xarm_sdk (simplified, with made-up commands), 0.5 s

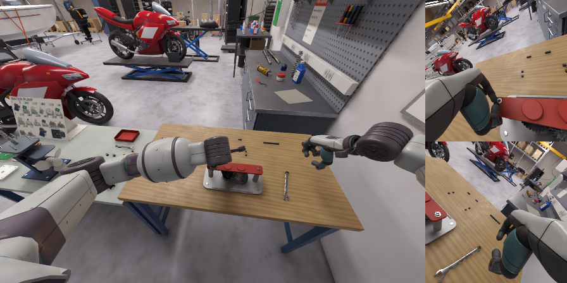R 593 -364 179, 0 -1 -100, 96 26 0, 13, tips 24 34 133, 26 82 136, 8 54 93. L 566 77 115, 1 0 -100, -84 -55 -1, 0, tips 24 -42 133, 27 -70 136, 8 -56 79. Base. Camera 157 10 670, 71 9 -70, 12 -99 0
right.set_servo_cartesian([592.8, -364.3, 179.3, -179.9, 0.5, 105.4])
right.set_gripper_position(94)
right.move_thumb(23.8, 34.4, 133.1)
right.move_index(25.7, 81.7, 135.6)
right.move_middle(8.5, 54.2, 92.9)
left.set_servo_cartesian([566.1, 77.0, 114.5, -179.7, -0.2, -56.7])
left.set_gripper_position(2)
left.move_thumb(24.4, -41.9, 133.4)
left.move_index(27.2, -69.6, 135.5)
left.move_middle(8.4, -55.6, 79.1)
base.move(0.0, 0.0, 0.0)

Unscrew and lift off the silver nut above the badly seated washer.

right.set_servo_cartesian([593.2, -364.6, 179.0, -179.9, 0.5, 105.4])
right.set_gripper_position(97)
right.move_thumb(24.1, 34.1, 133.4)
right.move_index(26.2, 82.4, 135.4)
right.move_middle(8.2, 54.2, 92.6)
left.set_servo_cartesian([566.4, 76.8, 114.0, -179.7, -0.2, -56.7])
left.set_gripper_position(64)
left.move_thumb(24.5, -36.1, 133.4)
left.move_index(27.1, -75.8, 135.6)
left.move_middle(8.4, -55.6, 80.1)
base.move(-0.1, -0.1, 0.0)
